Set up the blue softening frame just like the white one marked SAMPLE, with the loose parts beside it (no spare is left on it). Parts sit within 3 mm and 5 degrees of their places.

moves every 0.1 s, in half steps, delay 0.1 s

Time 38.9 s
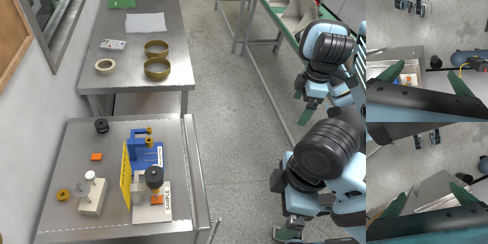C548 R593632385500600499481499402110e617608453 L554625304500600500480500402110e608599257

hold
R500496500e487508499 L500496500
R502482500e470516495 L502482500e504482501
R502468500e463512491 L502468500e507466502
R502456500500500502500e479488489 L502454500500500502500e509456504
R502446500e498464490 L502444500e509452510
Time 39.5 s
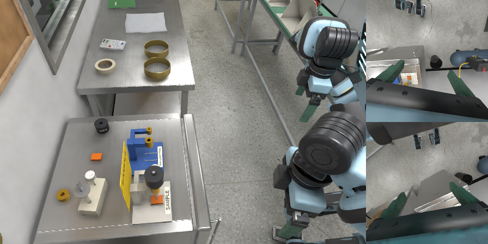C548 R593625385499600499481499402110e611608451 L554619304499600500480500402110e609593257

R502448500e509454494 L502446500e507454511
R500456500e509456496 L502456500e504458507
R498462500e508460498 L500462500e505460503
R500460500e508458498 L498460500e505458505
R500458500e508458498 L500458500e505456505
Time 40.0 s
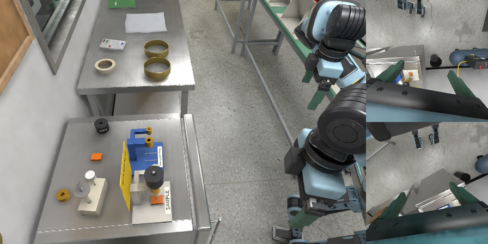C548 R594613385499600499481499402110e614596450 L554606303499600501481500402110e611581259

R500460500e506460499 L500460502e505456505
R498462500e506462499 L498462500e503456503
R498470500e502466501 L496472501e502458501
R496486501500500498500e501478504 L496488501500500498500e500470500
Re499494502 L496500501
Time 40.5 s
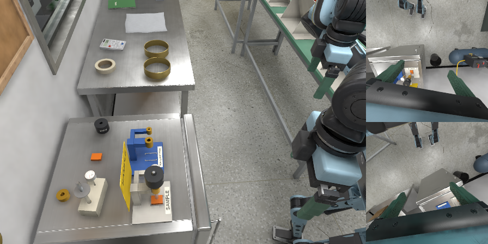C548 R593604385500600499481499402110e615587450 L554597304499600500480500402110e611570260

R498502500
hold
hold
hold
B501499501
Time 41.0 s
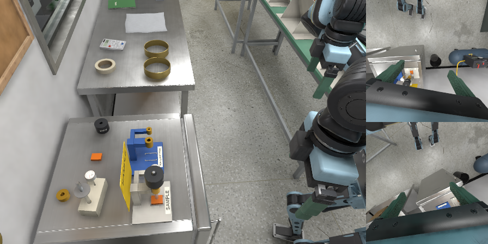C548 R593605385500600499481499402110e614588450 L554598304500600500480500402110e611570260

B502497504
B505493509
B508489514
B511485519
B514482523
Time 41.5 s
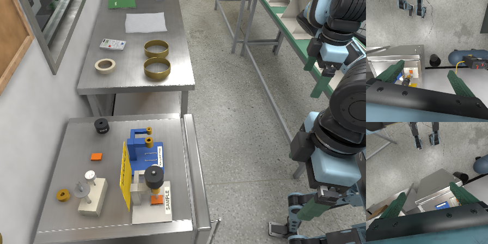C548 R590605387500600499485499401110e608588452 L553598303500600500484500401110e613570263

B517479528
B519476531
B521474535
B523471538
B525469542
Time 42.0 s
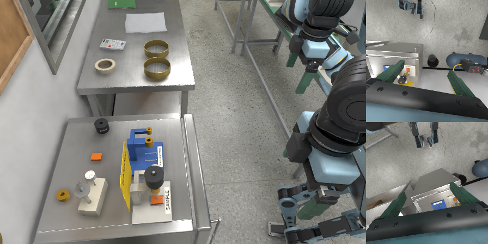C548 R578604390500600499497499400110e588588458 L552598303500600500496500400110e616570270

B526467544
B528465546
B529464548
B530463549
B531463550
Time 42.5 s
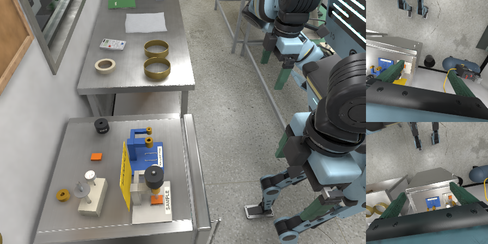C548 R561604393500600499515499401110e559588461 L551598303500600500514500401110e619570281

B531463550
B531462551
B530463550
B529464548
B528465546
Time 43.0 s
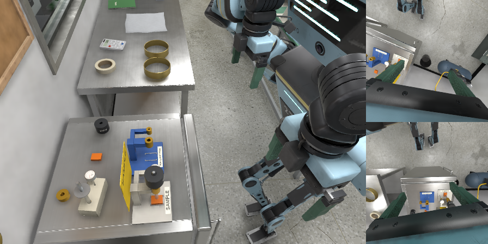C548 R542605393500600499533499406110e528588460 L549598303500600500532500405110e620570294

B528466545
B526467543
B524469541
B522472537
B520475533
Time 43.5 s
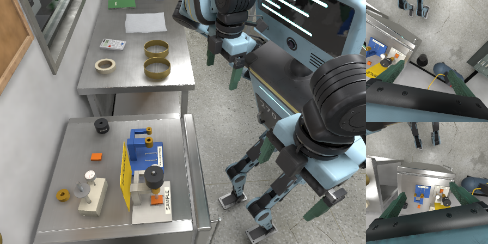C548 R526605390501600499547499412110e502588454 L547598302500600500547500412110e619570305

B517478529
B515481526
B513484521
B510487516
B507491512
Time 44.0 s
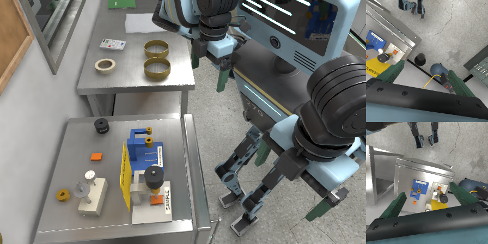C548 R518605387501600499555499417110e488588448 L546598301500600500554500416110e618570310

B504495507
hold
hold
hold
hold
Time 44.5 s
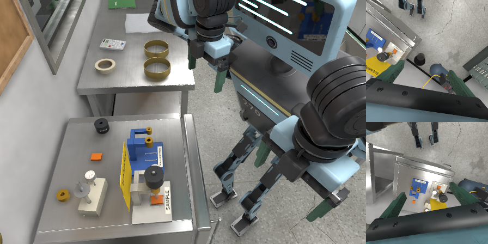C548 R517604387501600499556499417110e486588448 L547598301500600500555500417110e618570311

hold
R482518500500502500460e497498519
R461538501500506500460e493496539
R439558505500510500460e484508545
R429568505500510500464e474526537
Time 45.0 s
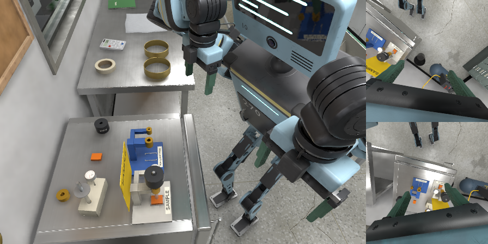C548 R509612387500600499553499415071e484588454 L547598301500600500555500417110e618570311

R422574503500512500500
R422572501500512500500
R422576503500512500500
R425574504500512500500
R425572504500512502500e482536519
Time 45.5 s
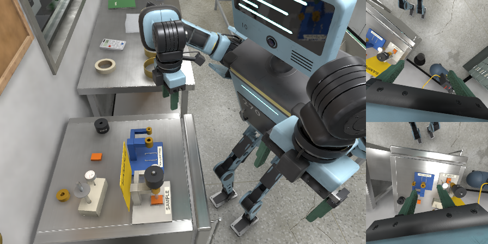C548 R488632387501600499543499410050e476601460 L546598301500600500555500417110e618570311

R424572502500512502500
R424572502500512500500
R424574502500512500500
R424574502500512502500
R425574504500512502500
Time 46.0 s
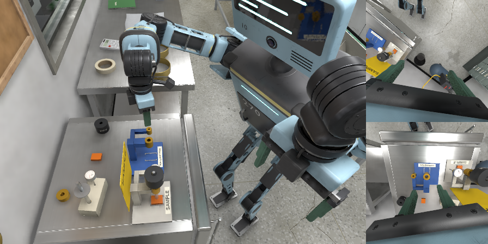C548 R467652388500600500532500405050e472611463 L546598301500600500555500417110e618570311

R425574504500512500500
R424574502500512500500
R424574502500512500500e494532491
R424574502500512502500
R424572502500512502500
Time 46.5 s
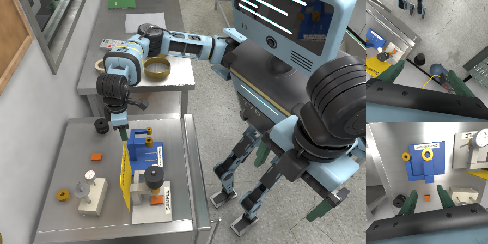C548 R447672388501600500521500402050e469621462 L546598301500600500555500417110e618570311

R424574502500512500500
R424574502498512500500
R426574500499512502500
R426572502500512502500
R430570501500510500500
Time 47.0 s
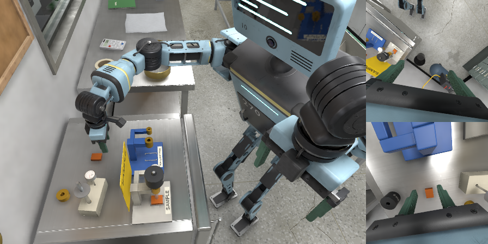C548 R426692389500600500510500401050e470633452 L546598301500600500555500417110e618570311

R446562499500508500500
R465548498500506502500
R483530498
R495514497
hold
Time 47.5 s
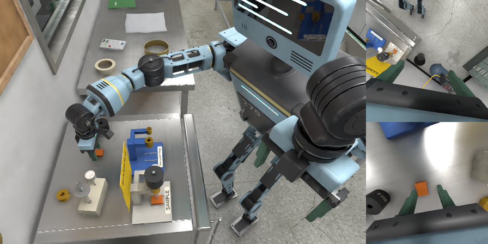C548 R418703388500600501506501400050e472640442 L546598301500600500555500417110e618570311

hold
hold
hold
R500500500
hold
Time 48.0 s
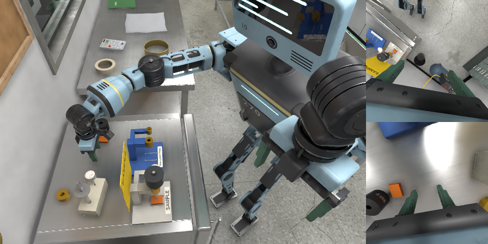C548 R418703388500600501506501400050e472640442 L546598301500600500555500417110e618570311

R500496510500502500494
R501486529500504500500
R503480553498508500500
R506484575498512500500
R505494577500512500500
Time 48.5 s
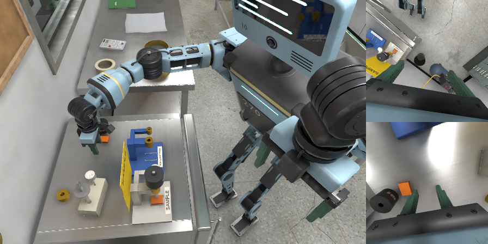C548 R418700399499600500500500400044e469637457 L546598301500600500555500417110e618570311

R503510553500510498500
R503520528
R502516510
R500506502
hold
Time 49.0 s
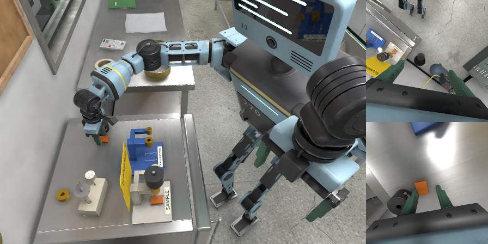C548 R418703407500600500495500400044e468638465 L546598301500600500555500417110e618570311

hold
R511500510500500508497
R521502519500500516500
R519506518499500515500
R513512509500500508500
R505518503
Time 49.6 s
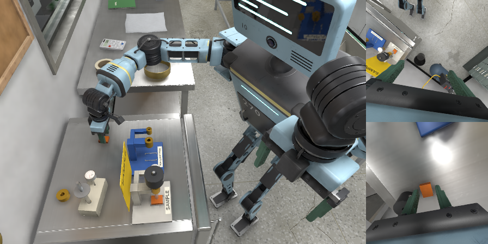C548 R422704410491600499496499400041e468637474 L547598301500600500555500417110e618570311

R502520500
R500516500
R500510500
R500506500
hold
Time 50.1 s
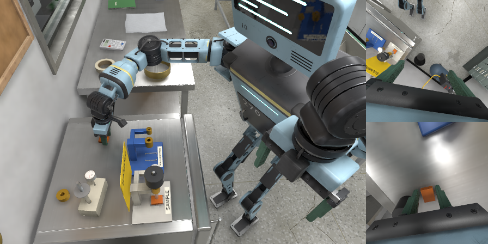C548 R422708410491600500495499400041e468639474 L546598301500600500555500417110e618570311

hold
R500500500500500500460
hold
hold
hold
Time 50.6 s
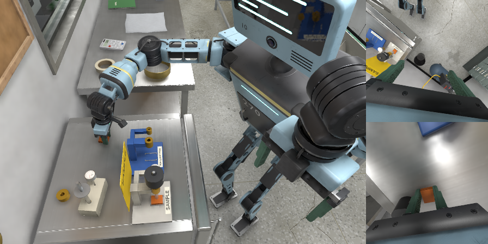C548 R422708410491600500495499400029e468639474 L546598301500600500555500417110e618570311

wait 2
R507474504
R519452510500498500500
R543444522500494500500
R571458536502490500500
R587482544500488500500
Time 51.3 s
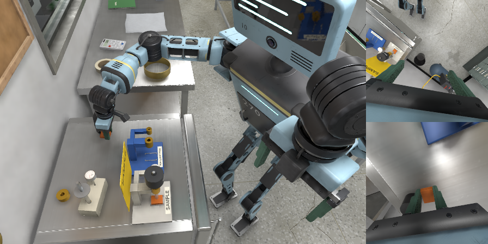C548 R429699413490600499499499400029e470634484 L546598301500600500555500417110e618570311

R592510547501490498500
R592526547501490498500
R589532544501490498500e524504562
R571534536500492498500
R547534523500494500500
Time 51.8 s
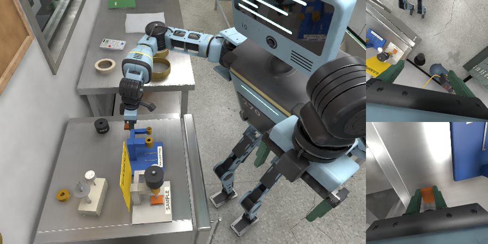C548 R453703426491600499508500400029e475635501 L546597301499600500555500417110e618570311

R523530511
R507516502
R500508500
hold
hold
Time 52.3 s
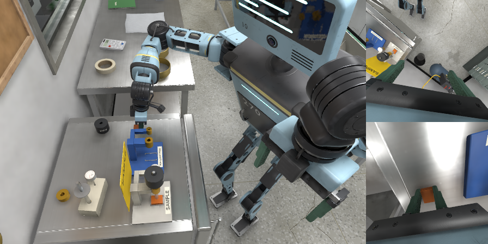C548 R457708428491600499510500401029e476637503 L546598301500600500555500417110e618570311

hold
R500500500500500500517
hold
hold
hold
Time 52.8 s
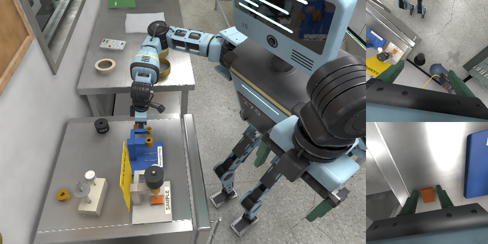C548 R457708428491600499510500401046e476637503 L546598301500600500555500417110e618570311

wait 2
R500484500499500504500
R500468498499500513500
R496468499498500532500
R494476500496500548506
R494482500495500555500
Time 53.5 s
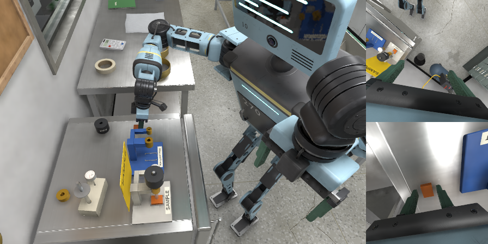C548 R456703428475597498510500401047e477636505 L546598301500600500555500417110e618570311

R495484497497500552500
R498494499498500540500
R500502498496500526500
R500506500
R500506500499500504500
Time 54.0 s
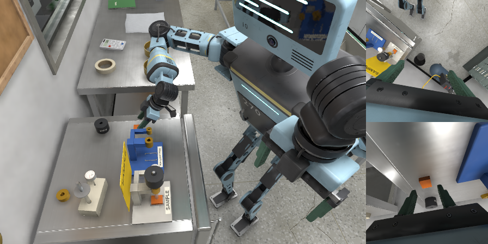C548 R456701428442581494510500401052e477638505 L546598301500600500555500417110e618570311

Re497494497
hold
hold
hold
R500514502501500498489
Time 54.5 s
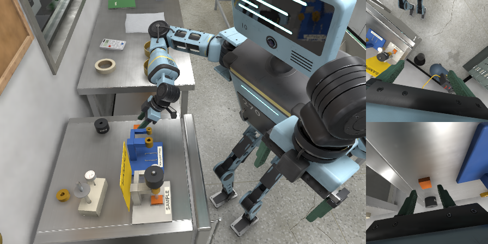C548 R456701428441581494510500401052e477638505 L546598301500600500555500417110e618570311

R500528502
R500528500500500498500
R500518500
R500508500
hold
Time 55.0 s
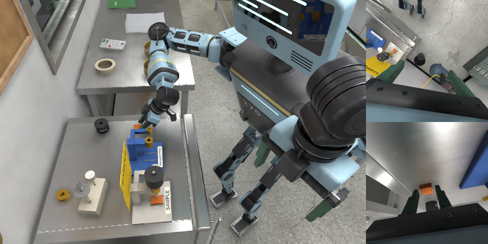C548 R456707428443582494510500400041e476640504 L546598301500600500555500417110e618570311

hold
R500500500500500500460
hold
hold
hold
hold
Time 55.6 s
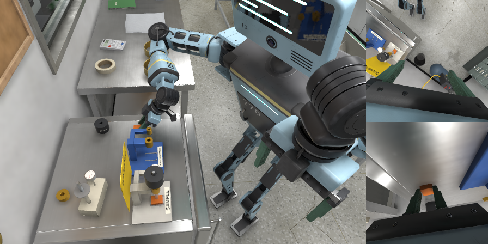C548 R456707428443582494510500400029e476640504 L546598301500600500555500417110e618570311

hold
R509480496
R524462488
R548466470
R570484450
R565492428e464504398
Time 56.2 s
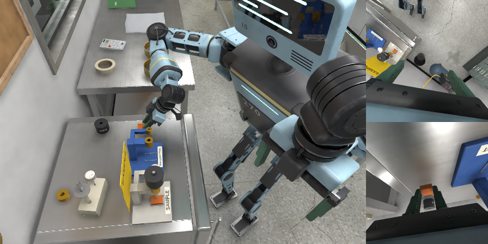C548 R465701422443582494510500401029e473639497 L547598301500600500555500417110e618570311

R551492413e467502383
R538490404e476502378
R534492403500498500500e487504382
R530492404
R523496410
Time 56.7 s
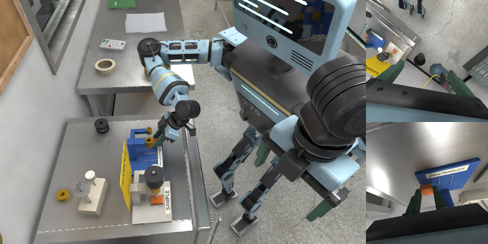C548 R477699398442582494510501401029e468640465 L546598301500600500555500417110e618570311

R499504436
R475512467499500502500
R475512490
R487508499
hold
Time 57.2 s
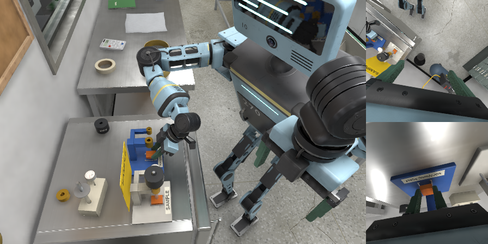C548 R474700388442581494511500401029e469641458 L546598301500600500555500417110e618570311

R498500500
hold
hold
R500506500
R500514500500500498500
R500516500
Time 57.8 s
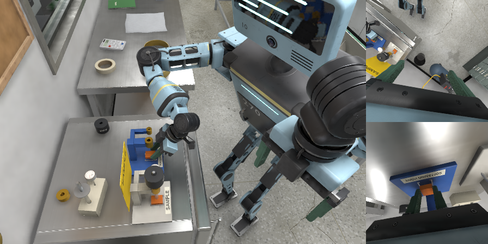C548 R474701388442581494511500401029e469642458 L546598301500600500555500417110e618570311

R498510500
R500504500
R500502500
hold
hold
R500502500502500500517
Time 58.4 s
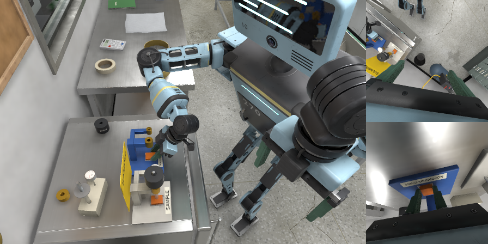C548 R474703388442581494511500401029e469643458 L546598301500600500555500417110e618570311

hold
R500500500
hold
hold
hold
R521486501
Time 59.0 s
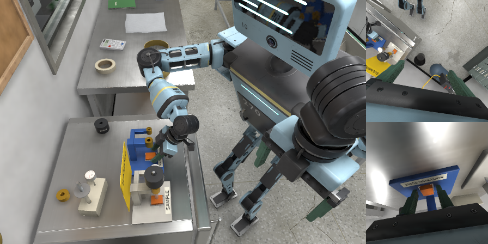C548 R474703388442582494511501401046e469643458 L546598301500600500555500417110e618570311

R541468506
R545444514498500500500e498460492
R537428524e498432500
R527414533e501402512
R517408537502500500508e506386525
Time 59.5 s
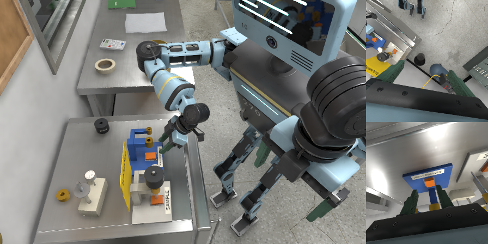C548 R483688393442581493511500401046e469629457 L546598301500600500555500417110e618570311

R494410526501496498500e508406541
R467420506503490495500e509444551
R439450478504482491500e503480547
R419480456505474488500e501496531
R410498446505472488500
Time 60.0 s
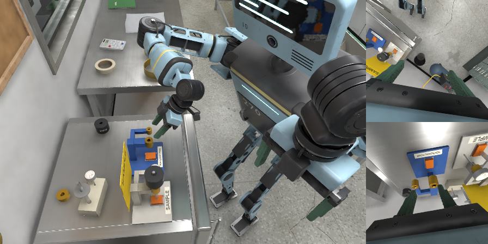C548 R473672392448585489523501403054e470616468 L546598301500600500556500417110e618570311

R410500444504474491500
R412504446504474491500
R411504442504474491500
R414504443504474491500
R411502442503474489500
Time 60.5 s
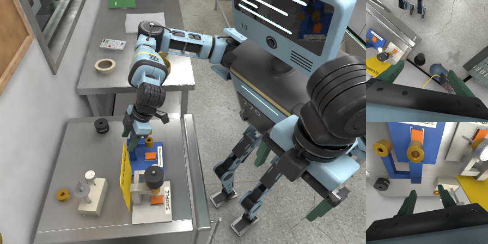C548 R449672376460590481546502411054e470620464 L546598301500600500555500417110e618570311

R414504443503474489500
R415504441504474491500
R430504435502482493500
R443502428501490496500
R461508433
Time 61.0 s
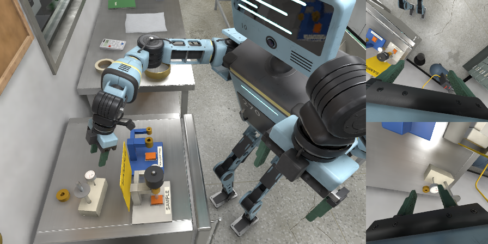C548 R429672359471593477562500421054e472624444 L546598301500600500555500417110e618570311

R477518450
R488518470
R495512487
hold
R500502500
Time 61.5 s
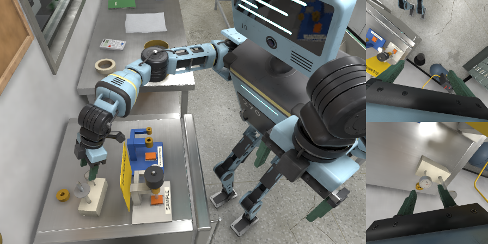C548 R426675352471593477562500422054e476627434 L546598301500600500555500417110e618570311

hold
hold
R500516500496500499493
R500530502491500498500
R499534502493500498500
R500528500
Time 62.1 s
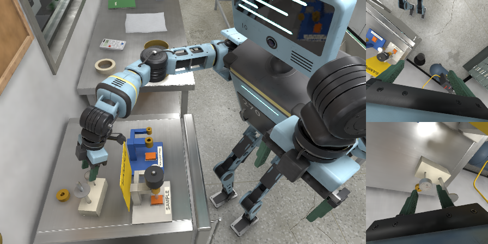C548 R426679352472592474562497422047e474630436 L546598301500600500555500417110e618570311

R501520498
R502514500
hold
hold
hold
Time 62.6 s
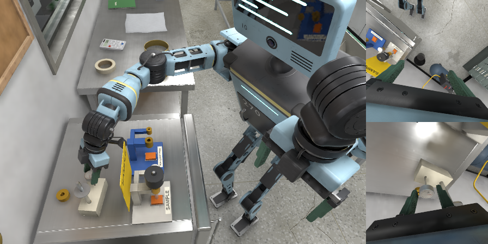C548 R426683352472592473562496422047e474631436 L546598301500600500555500417110e618570311

R500500500500500500460
R500500500500500500460
R500500500500500500460
R500500500500500500490
R500500500500500500490
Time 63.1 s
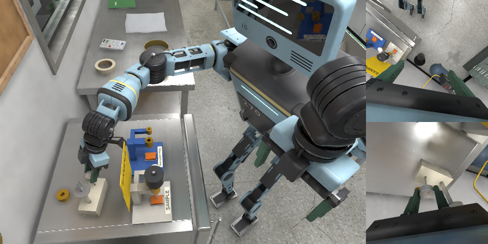C548 R426683352472592473562496422034e474631436 L546598301500600500555500417110e618570311

R500500500500500500490
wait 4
R498478500
R498454500
R499440502
R501440506
R515442521502498500500
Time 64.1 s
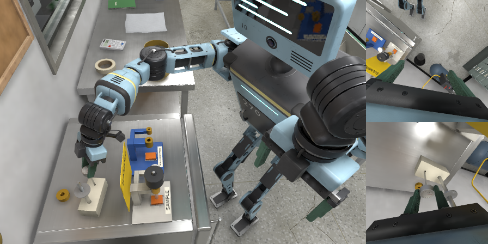C548 R426672352472592473562496422034e475626437 L546598301500600500555500417110e618570311

R532444539502496500500
R548446554500494502500e483462580
R559444564500494502500e487456588
R564444569502494500500
R565446572504494499500
